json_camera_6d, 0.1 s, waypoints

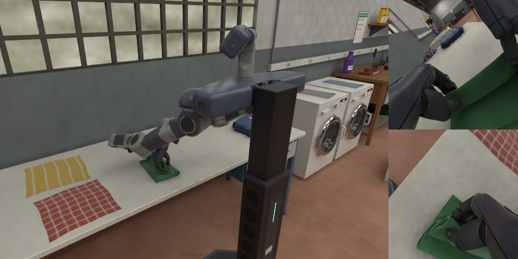R -148 204 1424, 32 75 58, -74 58 -34, 5, tips 16 41 123, 21 61 126, 4 60 125, -13 56 122, -27 57 109. L -257 152 1539, 32 75 58, -74 58 -33, 3, tips 16 -43 122, 21 -62 126, 4 -61 126, -12 -54 122, -27 -55 110. Base. Camera 1611, 0 -92 -40
{"right": {"position": [-0.148, 0.204, 1.424], "rotation": [0.590, 0.319, -0.742, -0.741, 0.579, -0.340], "gripper": 0.005, "thumb": [0.016, 0.041, 0.123], "index": [0.021, 0.061, 0.126], "middle": [0.004, 0.060, 0.125], "ring": [-0.013, 0.056, 0.122], "little": [-0.027, 0.057, 0.109]}, "left": {"position": [-0.257, 0.152, 1.539], "rotation": [0.586, 0.327, -0.742, -0.744, 0.579, -0.332], "gripper": 0.003, "thumb": [0.016, -0.043, 0.122], "index": [0.021, -0.062, 0.126], "middle": [0.004, -0.061, 0.126], "ring": [-0.012, -0.054, 0.122], "little": [-0.027, -0.055, 0.110]}, "base": [0.000, 0.000, 0.000]}

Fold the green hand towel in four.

{"right": {"position": [-0.149, 0.215, 1.427], "rotation": [0.590, 0.316, -0.743, -0.732, 0.598, -0.328], "gripper": 0.000, "thumb": [0.020, 0.070, 0.108], "index": [0.020, 0.042, 0.118], "middle": [0.004, 0.051, 0.121], "ring": [-0.013, 0.054, 0.121], "little": [-0.028, 0.057, 0.109]}, "left": {"position": [-0.257, 0.163, 1.544], "rotation": [0.588, 0.324, -0.741, -0.734, 0.599, -0.320], "gripper": 0.000, "thumb": [0.019, -0.070, 0.108], "index": [0.020, -0.039, 0.117], "middle": [0.005, -0.050, 0.121], "ring": [-0.012, -0.053, 0.122], "little": [-0.028, -0.056, 0.110]}, "base": [0.000, 0.000, 0.000]}
